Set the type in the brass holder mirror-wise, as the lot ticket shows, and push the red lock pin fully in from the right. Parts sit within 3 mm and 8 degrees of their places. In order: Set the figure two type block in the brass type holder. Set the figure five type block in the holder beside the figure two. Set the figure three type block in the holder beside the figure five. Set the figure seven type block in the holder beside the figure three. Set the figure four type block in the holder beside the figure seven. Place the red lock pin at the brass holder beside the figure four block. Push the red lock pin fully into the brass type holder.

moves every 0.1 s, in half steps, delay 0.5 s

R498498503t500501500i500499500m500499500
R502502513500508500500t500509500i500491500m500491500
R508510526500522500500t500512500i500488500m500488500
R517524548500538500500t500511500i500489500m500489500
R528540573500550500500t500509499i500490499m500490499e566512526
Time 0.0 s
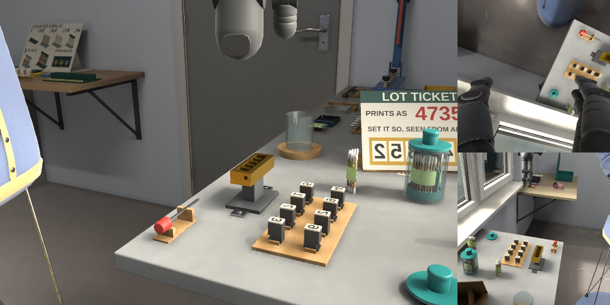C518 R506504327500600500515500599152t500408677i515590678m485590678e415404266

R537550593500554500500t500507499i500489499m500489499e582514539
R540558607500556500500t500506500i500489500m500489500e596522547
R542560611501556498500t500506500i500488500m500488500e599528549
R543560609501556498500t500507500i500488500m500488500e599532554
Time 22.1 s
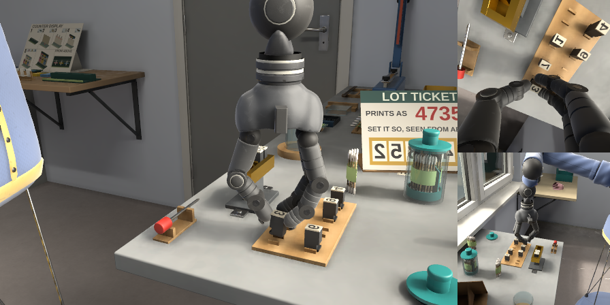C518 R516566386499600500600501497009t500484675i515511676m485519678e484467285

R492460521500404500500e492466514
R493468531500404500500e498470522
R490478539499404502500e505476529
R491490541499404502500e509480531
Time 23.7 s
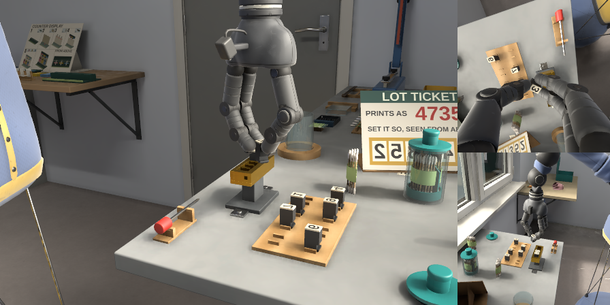C518 R511548407500600500423500563008t500484675i515511676m485519678e480430308

R493518515500492500500t500505499m500490497
R496518507
R496510502
hold
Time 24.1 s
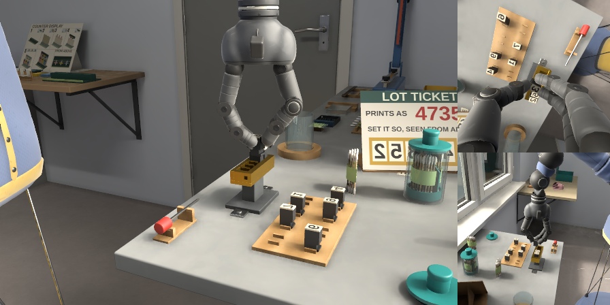C518 R511549416500600500400500509008t500484675i515511676m485519678e482427317

Rt500505498m500492497
Rt500504499i500500501
Ri500501501m500493498
Rt500503499
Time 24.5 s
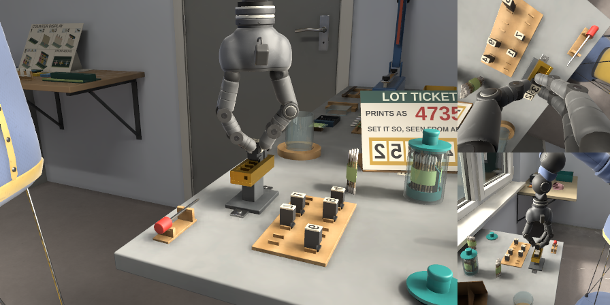C518 R510552419500600500400500498009t500483676i515511676m485518678e483428320

R499496506500498504500t500502499i500502501m500494498
R498496508500494507500t500501499m500495498
R496502507i500503501m500496499
R498506503499498502500
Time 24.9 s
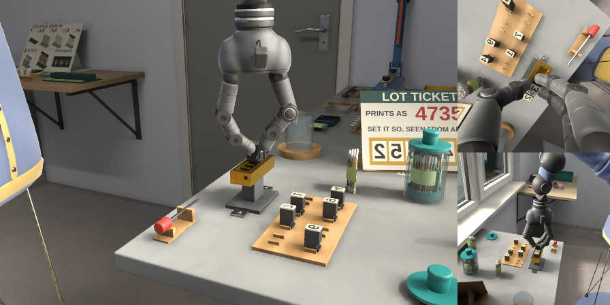C518 R510552419500600500400500499009t500483677i515511676m485518678e484428320

R499508502499500502500t500503499i500501500m500495499
R499508502t500505498i500498499m500493497
R499506502t500506498
R499502502
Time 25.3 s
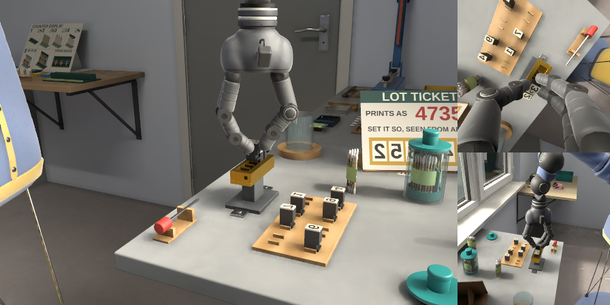C518 R510552420497600500400497496011t500482677i515512677m485518678e484429321

Rt500506498i500498500m500493498
Rt500507498m500492498
Rt500506498
Rt500505498
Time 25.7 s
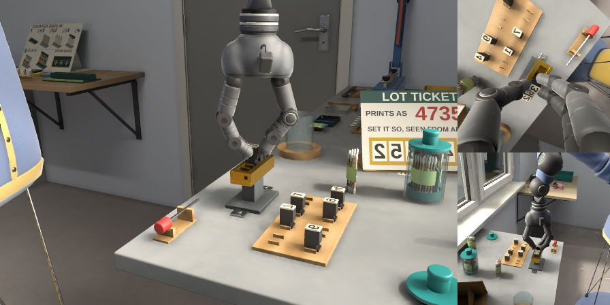C518 R510554420496600500400496496010t500482676i515513677m485517678e485430321

R499500502t500502499i500502500m500494498
R499508502t500501500
R499514502t500501500m500496499
R499510502t500501500i500499500m500499500
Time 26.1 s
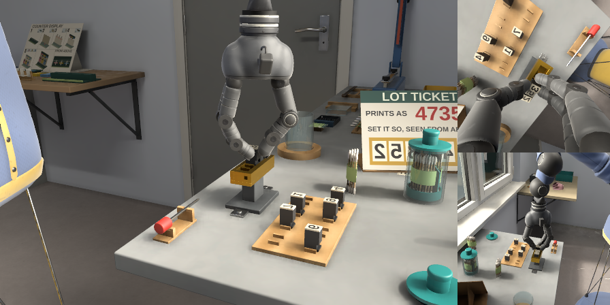C518 R510555420496600500400496496009t500483676i515511677m485518678e485430321

Rt500500499i500499500m500501500
Rt500499499i500501500m500502500
Rt500497500i500503500m500503500
Rt500496500i500505500m500504500
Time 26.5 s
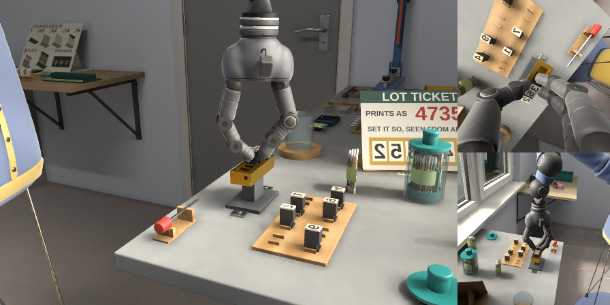C518 R510556420496600500400496496011t500482677i515513677m485518678e486432321

Rt500494501i500508501m500505500
R498498503t500496500i500508501m500502499
hold
Rt500499500
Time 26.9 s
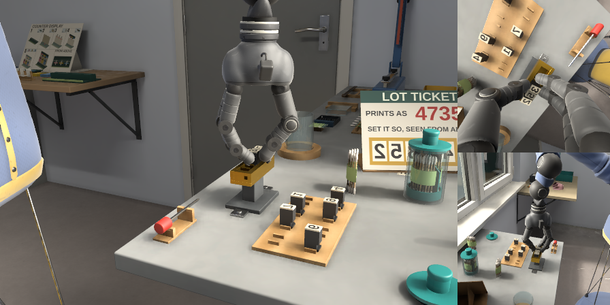C518 R510557420496600500400496496013t500481676i515513677m485520679e486432321

hold
R499492502i500501500
R499482502
R497468501
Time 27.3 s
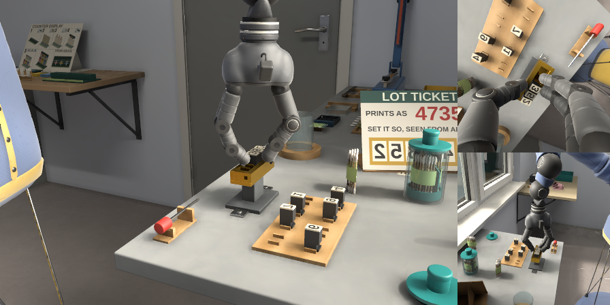C518 R510557420496600500400496496023t500476676i515520677m485524678e486432321

R499460497t500502500i500499500m500498500e484476492
R510462473499502497500m500499500e478478475
R522472445m500498500e476488452
R534490418501504498500t500502500i500498500e475502433
R540510405499506497500t500500501i500499500e477514427
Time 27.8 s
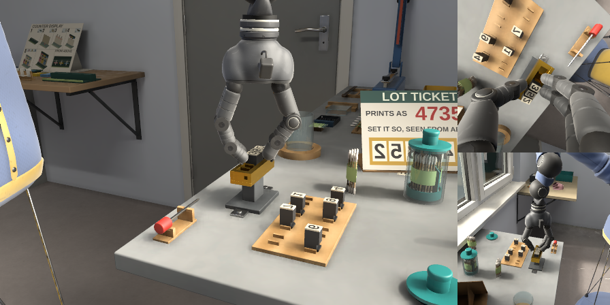C518 R510555420496600500400496496025t500476676i515522678m485523678e486431321

R535538413499506497500t500503500i500498500m500499500e489530437
R525560436499506497500t500499500i500500501e502540454
R516562463499506497500
R506548487i500501500
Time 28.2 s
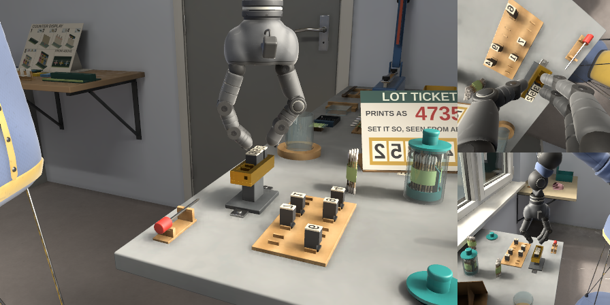C518 R512548414498600500400498497022t500477676i515522678m485522678e481427316

R499532497
R497516501
R497506501
R499500502
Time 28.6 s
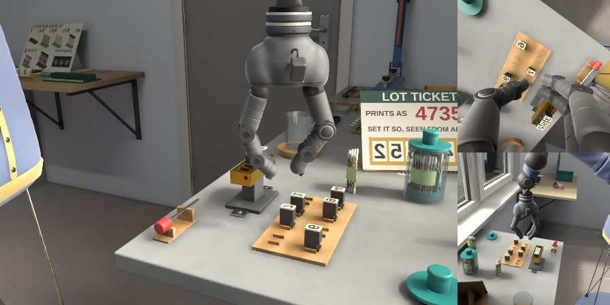C518 R520556396499600501400499501019t500479677i515520678m485521678e478432302

hold
R498498503498500499500
R498500503
R498510503
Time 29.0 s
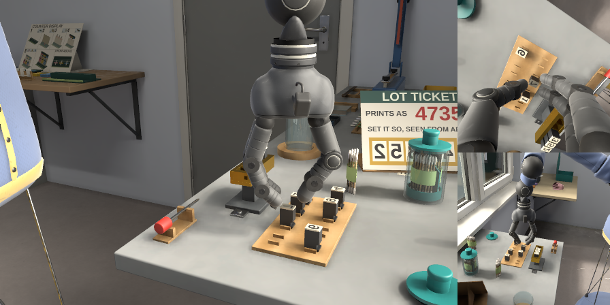C518 R521564393499600501400499503021t500477677i515521678m485521678e480437300

R500522504
R501524503500502500500
R499518502
hold
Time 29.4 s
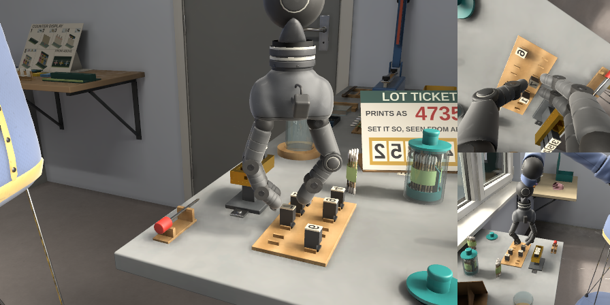C518 R521564394500600500400500503021t500477677i515521678m485521678e480437301

hold
R499498502
Rt500505500i500496500m500496500
hold
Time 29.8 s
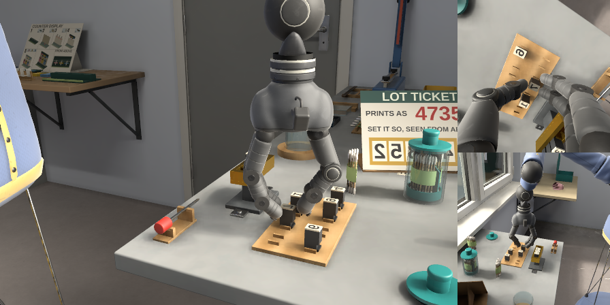C518 R521569394500600500400500503021t500477677i515521678m485521678e482439302

Ri500496500
Rt500502499i500499500m500499500
Rt500504498i500497499m500497499
Rt500507497i500495498m500494498
R498488503
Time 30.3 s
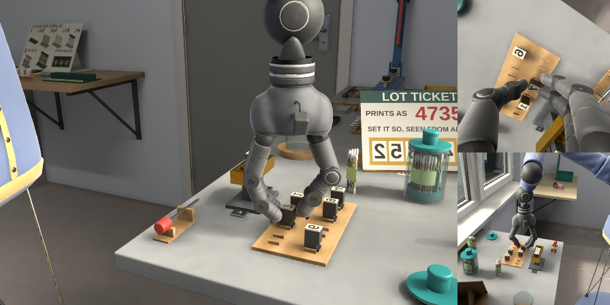C518 R521570394500600500400500503020t500478677i515521678m485520678e483440301

R498472503t500507498i500496499m500492498
R498446503500498500500m500492497e482468498
R497420505500496500500m500491497e473452498
R486408522i500499500m500490497e474448508
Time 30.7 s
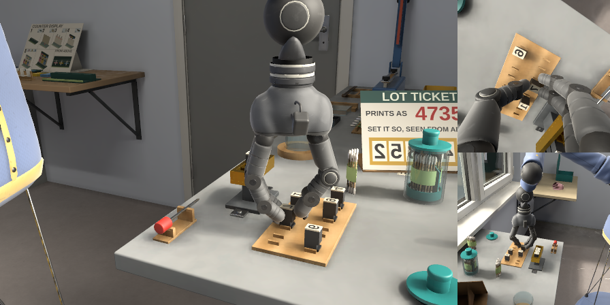C518 R521570394500600500400500503014t500482676i515517678m485519678e483440301

R472418549500498500500i500499500e486456527
R460446572e502470543
R453476584499498502500e516484554
R456500576499496502500t500505498m500492497
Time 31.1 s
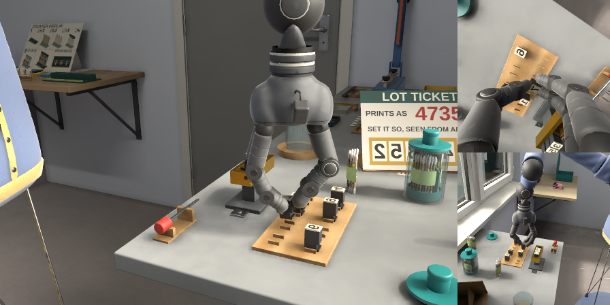C518 R521564394500600500400500503009t500484676i515512676m485519678e481437301

R468512556t500504499i500501501m500493498
R480514532
R488514516i500501500
R493510507500498500500t500503499i500501500m500494498
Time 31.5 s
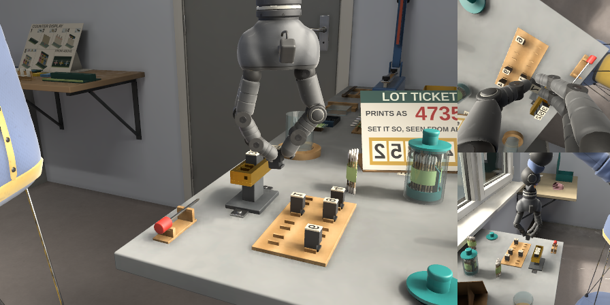C518 R516548403500600501400500501009t500484676i515511676m485519678e477426306

R495508504t500502499i500502500
R498504503t500501500m500495499
Rm500495498
Rt500503499m500494498
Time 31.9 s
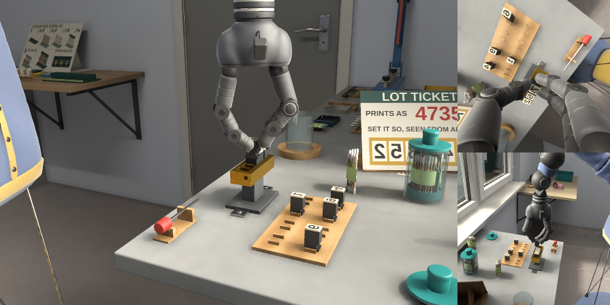C518 R509550415500600500400500499010t500483676i515512677m485519678e481427316

hold
hold
R497500505502498504500
R496502507504498509500
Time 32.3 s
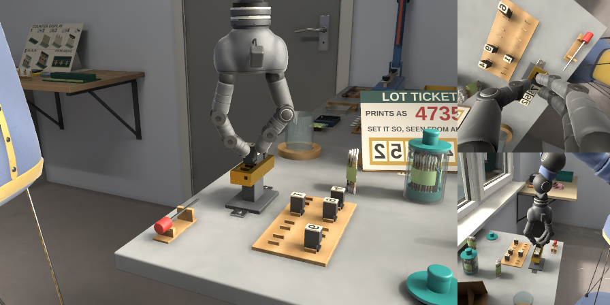C518 R508552416500600500400500499011t500483676i515513677m485518678e482428317

R497504505
R498506503501500503500
R498508503
R498510503
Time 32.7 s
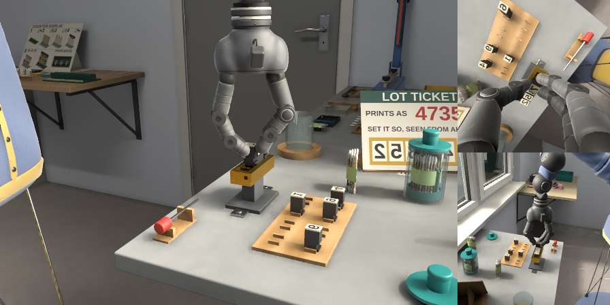C518 R508552416500600500400500499011t500482677i515514677m485518678e482428317

R499506502
R499502502
hold
hold
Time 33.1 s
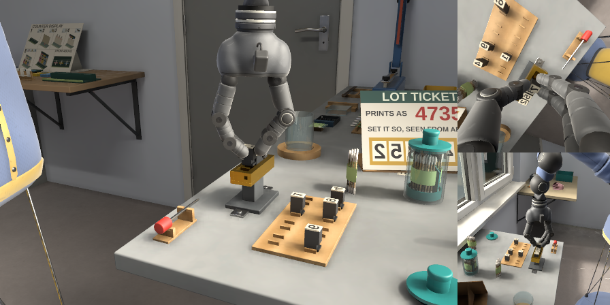C518 R508553416495600502400495497011t500482677i515514677m485518678e484430316

hold
R499506502
R499514502i500499500
R499512502t500501500i500499500m500498500
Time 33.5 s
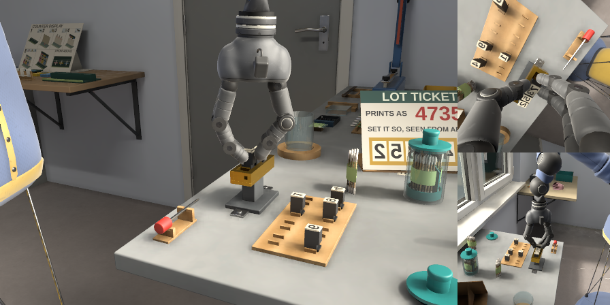C518 R508555416495600502400495498011t500482677i515514677m485518678e484431316

Rt500499500i500501500m500501500
Rt500497500i500503500m500502500
Rt500496500i500505500m500503499
Rt500494500i500505500m500504499
Rt500493501i500506501m500504500
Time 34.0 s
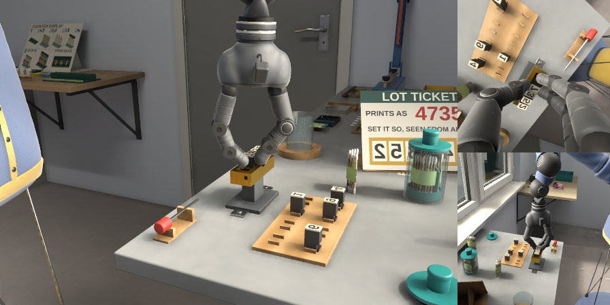C518 R508557416495600502400495498011t500483676i515514677m485518678e485432316

Rt500496500i500505501m500502500
R497496501
R497490501
R499482502
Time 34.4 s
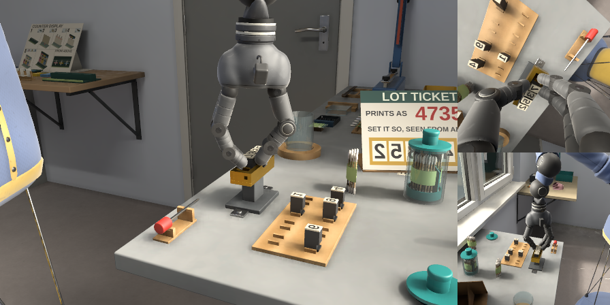C518 R508557416495600502400495498018t500479676i515517677m485521678e485433316

R498470503i500501500e488482500
R503460502t500502500i500499500m500498500e485476498
R525460497e488480500
R553468490498502499500m500498500
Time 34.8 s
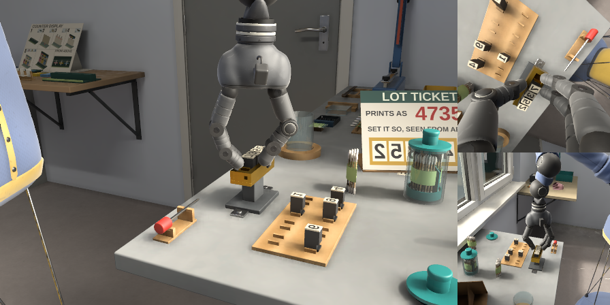C518 R508557416495600502400495498025t500475676i515522678m485523678e485433316

R579486485499502497500t500502500i500498500m500498500
R597498484499502497500t500499500i500501500m500500501
R599512484498504496500t500500501i500500501m500499500e516514519
R595522483499504494500e519518523
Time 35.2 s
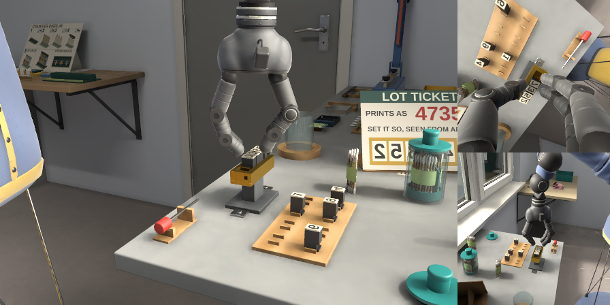C518 R509551416495600502400495498024t500476676i515522678m485523678e482429316

R576542488499504494500t500501500
R556558490499504494500
R529556495499502494500
R511542502499502494500
